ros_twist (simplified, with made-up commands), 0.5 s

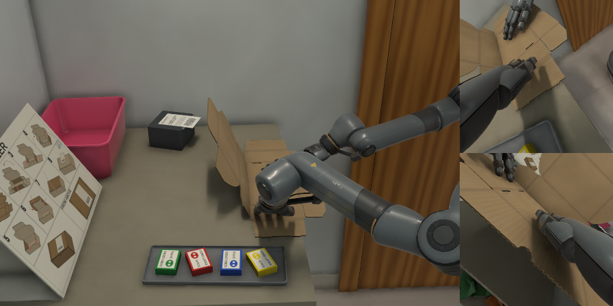R 523 -105 744, 23 11 -97, 85 47 25, 29, tips 58 103 74, 33 143 96, 6 154 100, -22 144 97. L 517 191 783, -4 16 -99, -34 92 17, 32, tips 58 -103 74, 33 -144 95, 6 -159 94, -22 -145 95. Base. Camera 316 1142 1577, 27 -82 -50, -95 -30 -3

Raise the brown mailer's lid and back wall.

right_twist: {linear: {x: 0.000, y: 0.000, z: 0.000}, angular: {x: 0.00, y: 0.00, z: 0.00}}
right_gripper: {position: 0.014}
right_thumb: {thumb_x: 0.000, thumb_y: 0.000, thumb_z: 0.000}
right_index: {index_x: 0.000, index_y: 0.000, index_z: 0.000}
right_middle: {middle_x: 0.000, middle_y: -0.002, middle_z: 0.000}
right_ring: {ring_x: 0.000, ring_y: 0.000, ring_z: 0.000}
left_twist: {linear: {x: 0.001, y: 0.003, z: -0.007}, angular: {x: 0.00, y: 0.00, z: 0.00}}
left_gripper: {position: 0.018}
left_thumb: {thumb_x: 0.000, thumb_y: 0.000, thumb_z: 0.000}
left_index: {index_x: 0.002, index_y: -0.002, index_z: -0.001}
left_middle: {middle_x: 0.000, middle_y: 0.003, middle_z: 0.003}
left_ring: {ring_x: -0.001, ring_y: 0.002, ring_z: 0.003}
cmd_vel: {linear: {x: 0.000, y: 0.000}, angular: {z: 0.000}}
